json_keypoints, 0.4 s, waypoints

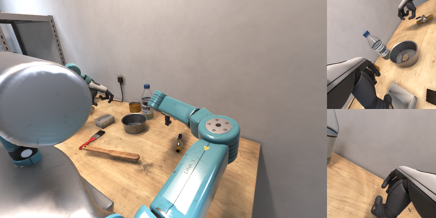R 660 0 92, 20 11 -97, 96 -21 18, 13, tips 17 27 106, 17 67 108, 7 43 74. L 546 384 137, 0 0 -100, -91 42 0, 36, tips 15 -12 112, 15 -82 113, 6 -44 74. Camera 75 -318 501, 75 48 -45, 54 -84 0
{"right": {"points": [635.2, -13.2, 208.2, 643.6, 3.9, 88.6, 675.7, -3.3, 94.5], "thumb": [17.0, 26.8, 106.1], "index": [17.3, 67.2, 107.6], "middle": [6.6, 43.2, 73.9]}, "left": {"points": [545.5, 384.3, 257.2, 520.5, 396.1, 137.1, 571.4, 372.4, 137.3], "thumb": [15.5, -11.6, 111.6], "index": [15.4, -81.8, 112.8], "middle": [6.1, -43.8, 74.0]}}

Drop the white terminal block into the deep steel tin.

{"right": {"points": [653.0, -107.9, 208.9, 663.6, -86.1, 90.2, 690.0, -106.4, 93.5], "thumb": [16.9, 26.7, 106.1], "index": [18.1, 67.6, 107.5], "middle": [6.6, 43.2, 74.0]}, "left": {"points": [545.5, 384.3, 257.2, 520.7, 396.1, 137.2, 571.2, 372.6, 137.3], "thumb": [15.2, -12.0, 110.9], "index": [15.6, -81.3, 112.3], "middle": [6.1, -43.7, 73.3]}}
